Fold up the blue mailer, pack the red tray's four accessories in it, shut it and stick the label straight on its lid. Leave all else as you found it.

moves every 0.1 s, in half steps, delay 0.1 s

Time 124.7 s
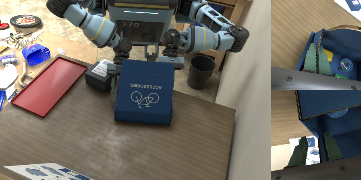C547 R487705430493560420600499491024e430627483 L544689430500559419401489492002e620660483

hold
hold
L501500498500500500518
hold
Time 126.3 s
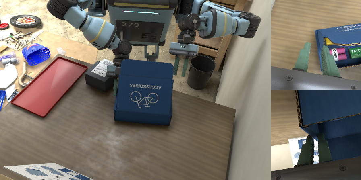C547 R487706430493560420600501492010e430627483 L551673432484576437415522549026e631646492

Re497500500 L502466474517552465500e475470486
L501468476517552465500e471470483
L498468476517552465504e458472476
L493466477515550467500e449466474
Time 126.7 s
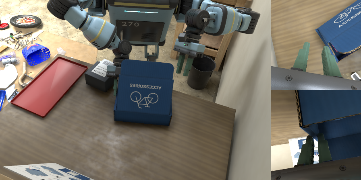C547 R487706430493560420600501492010e430627483 L552665426483587454449532580030e624639488

L471476483514548468507
L440480490512542471500
L417492497508534476507
L403496502507528480500
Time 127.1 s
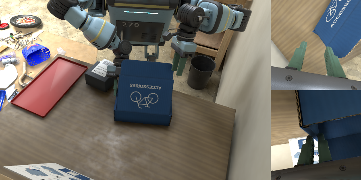C547 R487706430493560420600501492010e430627483 L540661424490594467484531594044e607633481

L402502503508524483506e401480475
L404502504507522485500e402482483
L418500513504518488503e417486490
L440502522499512492500e450490497
